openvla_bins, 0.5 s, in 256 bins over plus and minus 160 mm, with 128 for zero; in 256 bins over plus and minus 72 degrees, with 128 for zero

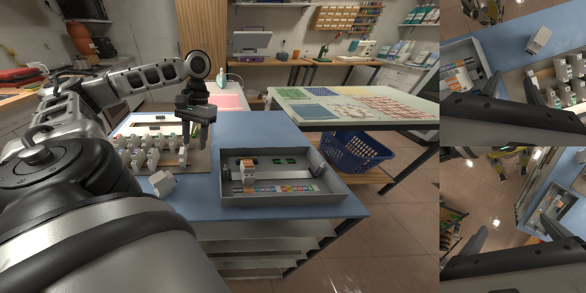R 206 -40 23, 0 78 63, -67 -47 58, 110. L -78 -12 448, -11 89 44, -88 -29 37, 49. Base. Head 48 39. Camera 426, 0 -78 -63

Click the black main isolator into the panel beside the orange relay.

128 128 128 128 128 128 255 76 169 125 109 139 154 113 128 128 128 128 128
